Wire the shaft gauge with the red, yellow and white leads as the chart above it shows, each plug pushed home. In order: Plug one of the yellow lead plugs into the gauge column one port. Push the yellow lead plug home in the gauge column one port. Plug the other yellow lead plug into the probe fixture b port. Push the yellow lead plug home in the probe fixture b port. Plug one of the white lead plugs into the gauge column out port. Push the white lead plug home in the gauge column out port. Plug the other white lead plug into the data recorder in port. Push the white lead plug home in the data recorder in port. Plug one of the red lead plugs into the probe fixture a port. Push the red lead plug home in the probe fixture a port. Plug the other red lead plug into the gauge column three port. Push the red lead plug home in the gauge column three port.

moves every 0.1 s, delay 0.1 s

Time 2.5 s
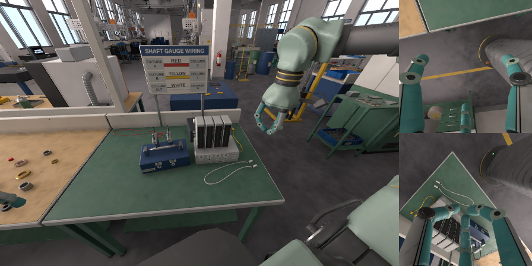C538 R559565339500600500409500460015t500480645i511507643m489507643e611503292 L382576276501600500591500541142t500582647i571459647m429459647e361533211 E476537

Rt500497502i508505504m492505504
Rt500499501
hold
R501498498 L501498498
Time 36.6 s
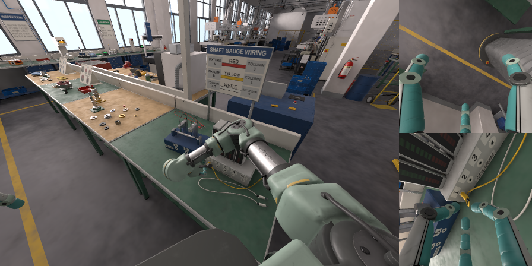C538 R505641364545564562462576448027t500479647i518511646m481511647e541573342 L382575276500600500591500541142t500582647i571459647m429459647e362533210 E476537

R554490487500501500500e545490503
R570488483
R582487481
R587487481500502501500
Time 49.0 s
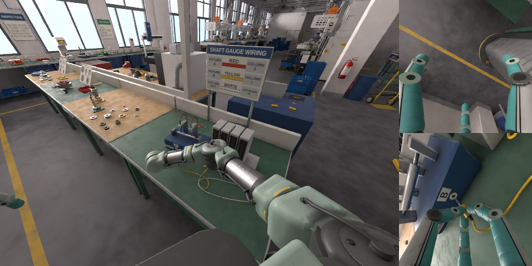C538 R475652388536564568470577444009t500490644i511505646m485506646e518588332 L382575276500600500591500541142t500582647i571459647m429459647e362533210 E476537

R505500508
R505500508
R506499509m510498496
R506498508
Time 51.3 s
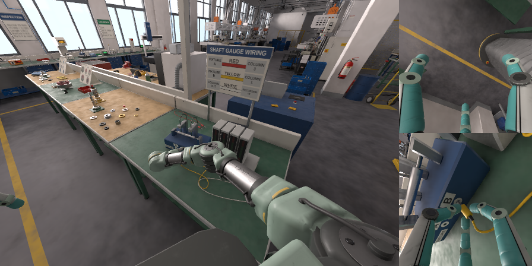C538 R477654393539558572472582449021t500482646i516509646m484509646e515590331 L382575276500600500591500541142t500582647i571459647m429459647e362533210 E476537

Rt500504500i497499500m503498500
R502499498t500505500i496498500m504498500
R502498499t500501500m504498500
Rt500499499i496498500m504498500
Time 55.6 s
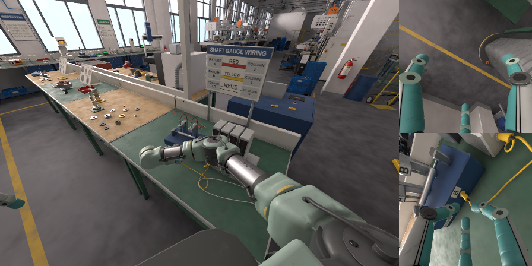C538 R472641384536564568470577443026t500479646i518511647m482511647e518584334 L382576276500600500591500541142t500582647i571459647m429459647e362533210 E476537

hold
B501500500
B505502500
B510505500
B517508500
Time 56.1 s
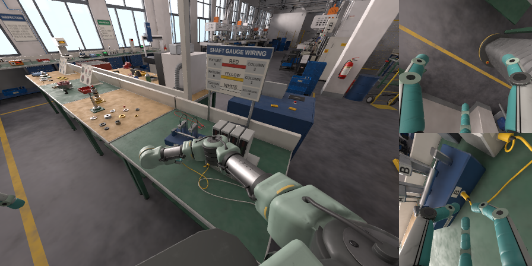C538 R471641384536564568470577443026t500479646i518511647m482511647e518584334 L382575276500600500591500541142t500582647i571459647m429459647e362533210 E476537

B523511500
B528514500
B533516499
B538518499
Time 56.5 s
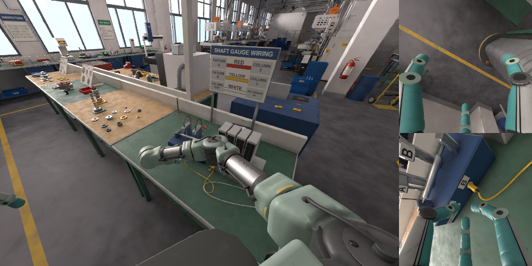C538 R471641384536564568470577443026t500479646i518511647m482511647e517584334 L381576276500600500591500541142t500582647i571459647m429459647e361533211 E476537

B543521500
B546523500
B550524499
B553525499
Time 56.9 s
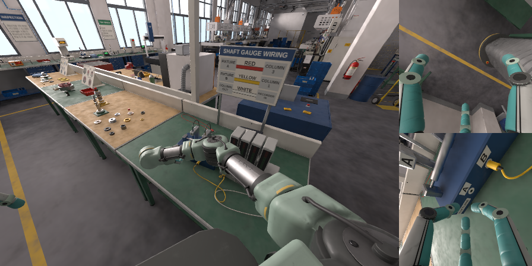C538 R471641384536564568470577443026t500479646i518511647m482511647e519584333 L382575276500600500591500541142t500582647i571459647m429459647e364533209 E476537

B556527500
B558528500
B559528499
B559529499
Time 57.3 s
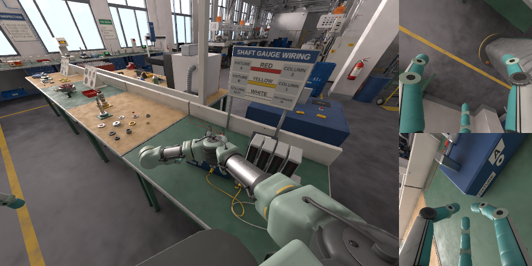C538 R471641384536564568470577443026t500479646i518511647m482511647e520584332 L382576276500600500591500541142t500582647i571459647m429459647e364533208 E476537

B559529499
B559529500
B558527500
B556527500
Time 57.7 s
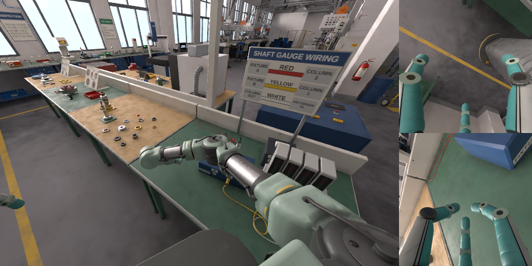C538 R472641384536564568470577443026t500479646i518511647m482511647e521584332 L382576276500600500591500541142t500582647i571459647m429459647e365533208 E476537

B554526499
B551525499
B547522499
B543520500
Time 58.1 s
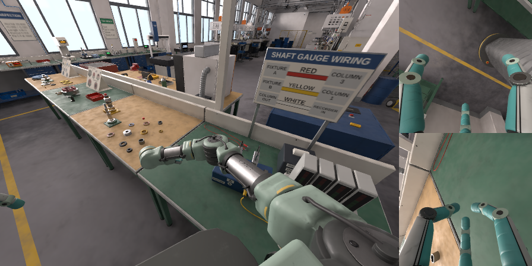C538 R472641384536564568470577443026t500479646i518511647m482511647e521584332 L382576275500600500591500541142t500582647i571459647m429459647e365533208 E476537

B538519500
B534517500
B528514499
B523511500
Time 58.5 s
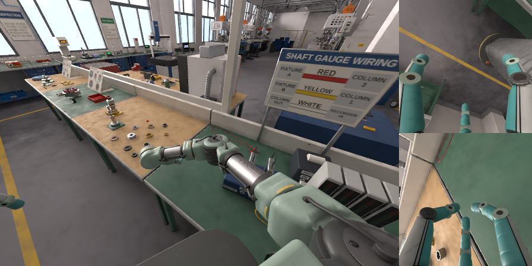C538 R472641383536564568470577443026t500479646i518511647m482511647e520584332 L383576275500600500591500541142t500582647i571459647m429459647e364533208 E476537

B517508500
B512506500
R503498498
hold
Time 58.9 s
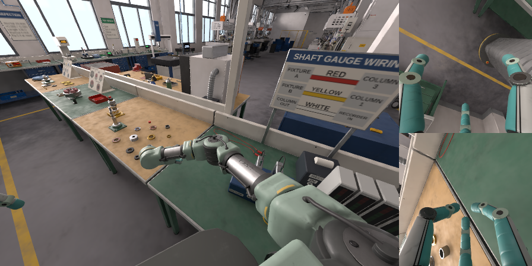C538 R472641383536564568470577443026t500479646i518511647m482511647e519584333 L383576275500600500591500541142t500582647i571459647m429459647e363533209 E476537

hold
hold
hold
hold
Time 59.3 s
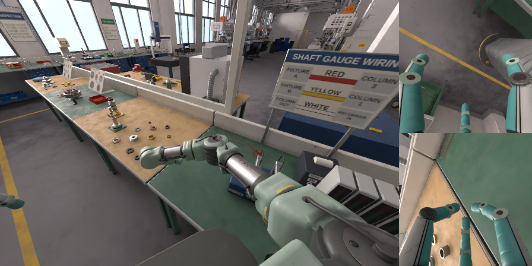C538 R472641384536564568470577443026t500479646i518511647m482511647e518584334 L382575275500600500591500541142t500582647i571459647m429459647e362533210 E476537

hold
hold
hold
hold
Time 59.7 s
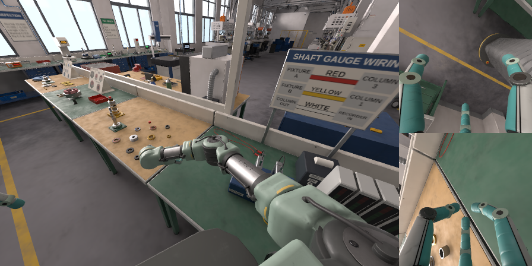C538 R472642384536564568470577443026t500479646i518511647m482511647e518584334 L382576276500600500591500541142t500582647i571459647m429459647e362533210 E476537

hold
hold
hold
E495501
E474503
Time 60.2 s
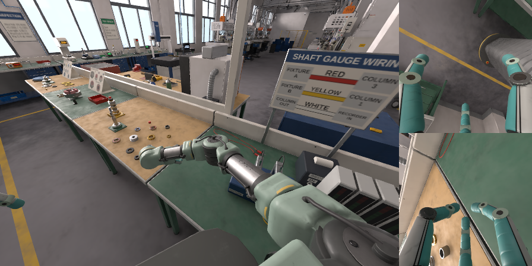C538 R472641384536564568470577443026t500479646i518511647m482511647e518584334 L382575276500600500591500541142t500582647i571459647m429459647e362533210 E476537

E442506
E409508
E388510
E386511
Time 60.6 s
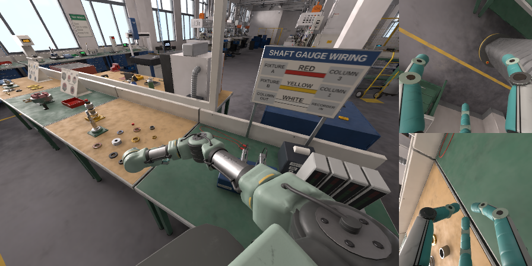C538 R454641379528564572477577440026t500479646i518511647m482511647e505584335 L377575262500600500586500551142t500582647i571459647m429459647e365532194 E469537

E405509
E439506
hold
hold
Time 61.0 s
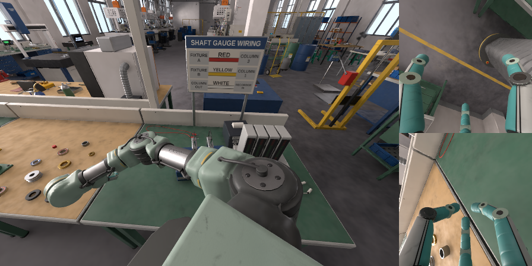C541 R390640343493564577506577436026t500479646i518511647m482511647e456583326 L375574203500600500554500584142t500582647i571459647m429459647e394531137 E442540

hold
hold
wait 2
R511498510498506501500t500495500i505502500m495502500
R522497521496513502500t500487500i512507500m488507500
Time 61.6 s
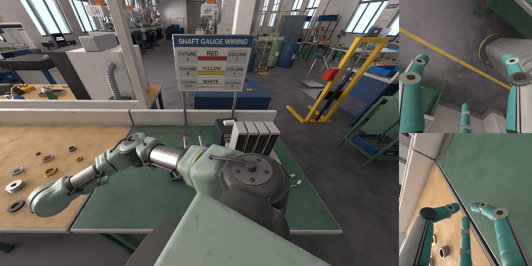C541 R386640338490564576509577437026t500479646i518511647m482511647e452583324 L376574198500600500550500586142t500582647i571459647m429459647e398531133 E440540

R537497537493523504500t500479500i519511500m481511500
R548496548492531506500t500476500i522513500m478513500
R556495556491536508500
R560494559491538509500
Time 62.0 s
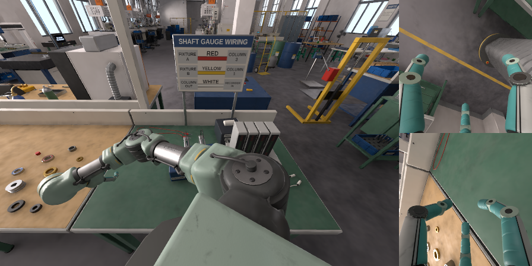C541 R394640346501568574495573432064t500459647i534520647m466520647e456582331 L376574198500600500550500586142t500582647i571459647m429459647e398531133 E440540

R561493561491539510500
R562492561492539511500
R563492561494539512500
R563491561495539513500
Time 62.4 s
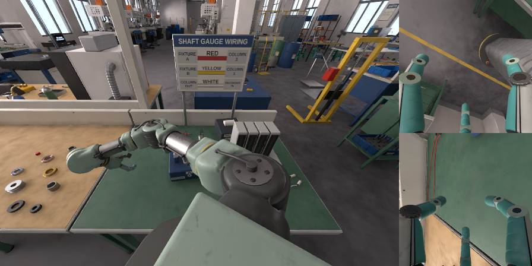C541 R409639361519574564465566433083t500451646i543525647m457525647e467579343 L376574198500600500550500586142t500582647i571459647m429459647e398531133 E440540

R564492561497539513500
R564492561498539513500
R565492561499539513500
R566492561501539514500
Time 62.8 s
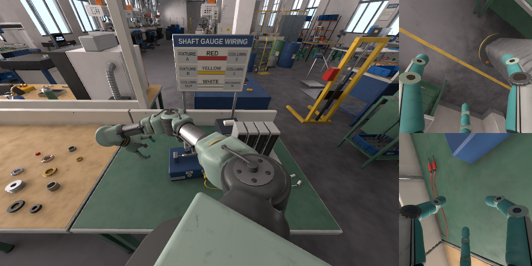C541 R428637379532581550433556451084t500450646i543525647m457525647e481575354 L376574198500600500550500586142t500582647i571459647m429459647e398531132 E440540

R567493559502539514500
R568494558504539514500
R570496555505538513500
R571498553507538513500
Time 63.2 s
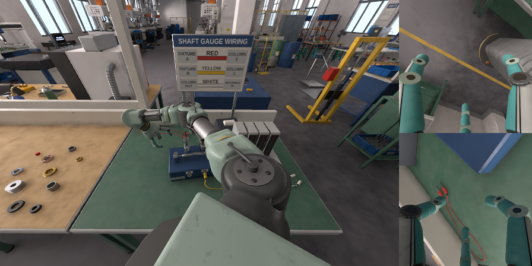C541 R450635399538586535411544488084t500450646i543525647m457525647e496572361 L376574198500600500550500586142t500582647i571459647m429459647e398531132 E440540

R573500549508538512500
R575502546509537512500
R577504541511536511500
R579505537512535510500
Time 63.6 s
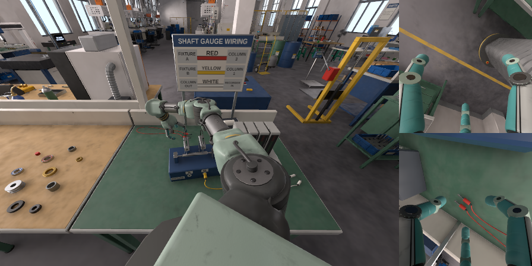C541 R471636414538589526409531527084t500450646i543525647m457525647e510571365 L376574198500600500550500586142t500582647i571459647m429459647e397531132 E440540

R581508531513534509500
R581509526514533508500
R577509519513530506500
R568508513513526505500
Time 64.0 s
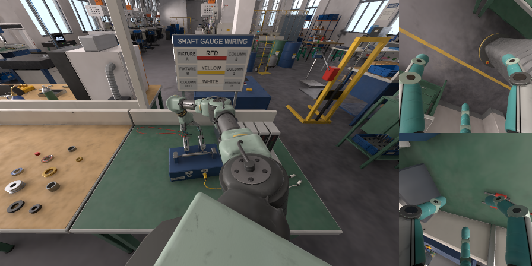C541 R495638424538589523423517561084t500450646i543525647m457525647e525570366 L375574198500600500550500586142t500582647i571459647m429459647e397531132 E440540

R555507508510520503500
R542505504508514502500
R527503502505509501500
hold
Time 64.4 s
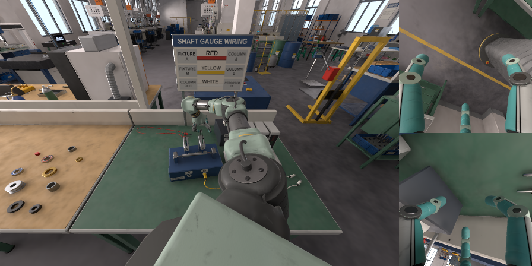C541 R513641428540588524439506579084t500450646i543525647m457525647e537570365 L375574198500600500550500586142t500582647i571459647m429459647e397531132 E440540

R506499499
hold
hold
hold
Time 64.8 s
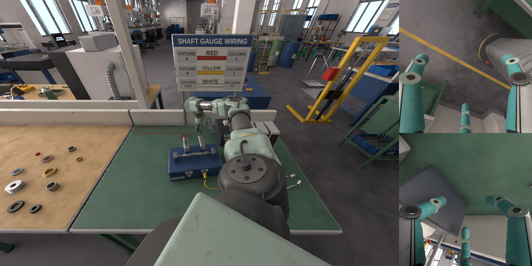C541 R517642428541588525443504582084t500450646i543525647m457525647e540569365 L375574198500600500550500586142t500582647i571459647m429459647e397531132 E440540

hold
R500498498
R499498497
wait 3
R504502499
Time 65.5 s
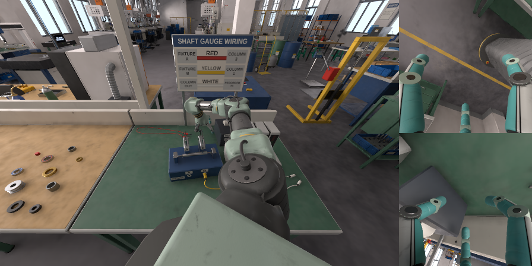C541 R516642428541588525443504582084t500450646i543525647m457525647e540569365 L375574198500600500550500586142t500582647i571459647m429459647e397531132 E440540

R508507500
R512512501
R515515502501500500500
R516514502
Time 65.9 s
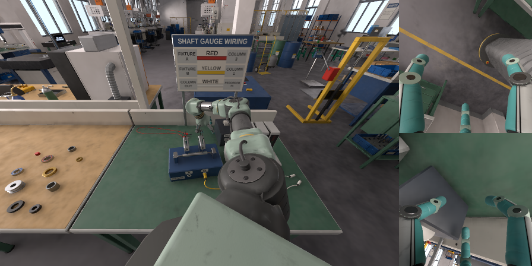C541 R518644428541588524443504582084t500450646i543525647m457525647e540570365 L375574198500600500550500586142t500582647i571459647m429459647e397531132 E440540

R517512501
R515508501
R514504501
R514501500
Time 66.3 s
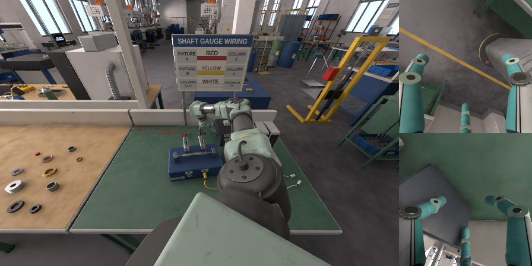C541 R523648429541588525443503582084t500450646i543525647m457525647e542571364 L375574198500600500550500586142t500582647i571459647m429459647e397531132 E440540

R517500499
R526499500499500500500
R536499501t500497501
R545499503499499499500t500495501
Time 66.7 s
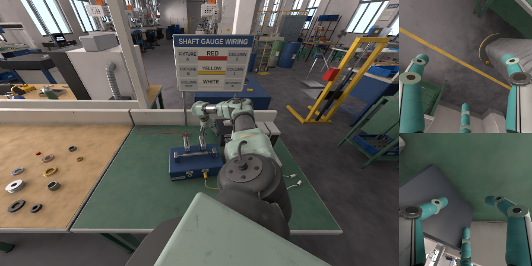C541 R526648429540589524443503582081t500455646i543525647m457527646e545571364 L375574198500600500550500586142t500582647i571459647m429459647e398531133 E440540

R554500504499499498500t500492501m499497500
R560500505499498497500t500488502
R564500505t500484503m496496501
R563500504499499496500t500480503m493494501
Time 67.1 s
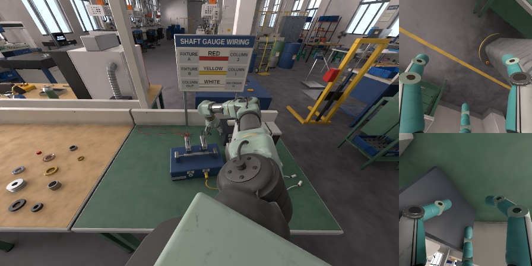C541 R535648429539589523443504582075t500462645i543525647m463529646e552569363 L376575198501600500550500586142t500582647i571459647m429459647e399531133 E440540

R562500504499499496500t500477502m491493501
R560500503498499497500t500476501m489493501
R559500503t500477500m487493500
R561499501498499497500t500477500m487496500
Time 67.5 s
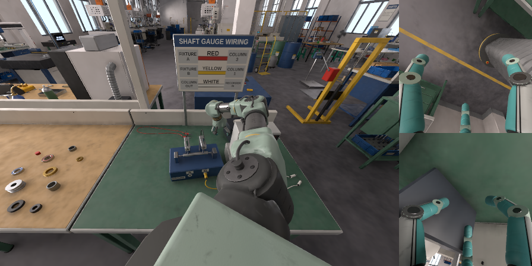C541 R546649429539590522442505581077t500456646i543525647m464528647e557567362 L376574198500600500550500586142t500582647i571459647m429459647e399531133 E440540

R562499501497498497500t500478500m485496500
R560499499496497498500t500481499m483496500
R559498498495497498500t500493500i495497499m494495500
R561498498494496497500t500503500i488493498m504491499
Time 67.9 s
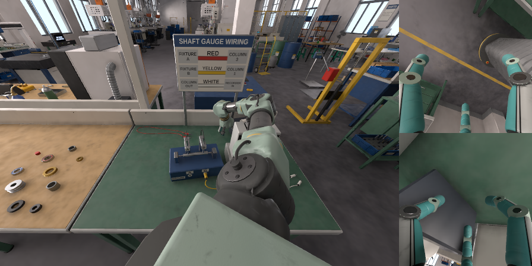C541 R558649429539590521440508579083t500447647i543525647m464527646e562564360 L376574198500600500550500586142t500582647i571459647m429459647e399531132 E440540

R560498497494495497500t500512499i482489496m511487497
R558499496494494497500t500513498
R559499497494493496500t500508499i496498500m499490500
R559499497494493496500t500499501i505503502m489496502
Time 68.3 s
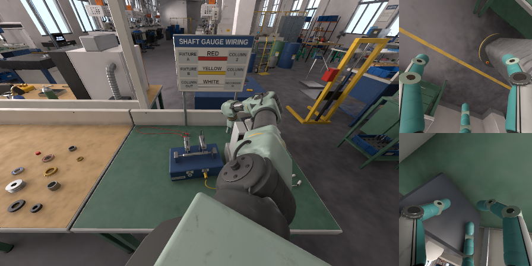C541 R570649427539590517436513576051t500461644i527515643m479523643e566562359 L376575198501600500550500586142t500582647i571459647m429459647e399531133 E440540

R559499497493493496500t500492502i509506502m484497503
R560499497493493496500t500488503i509505502m482497504
R558499496493494497500t500487503i507504501m481497503
R557498496494495496500t500486503i506503501m480497503
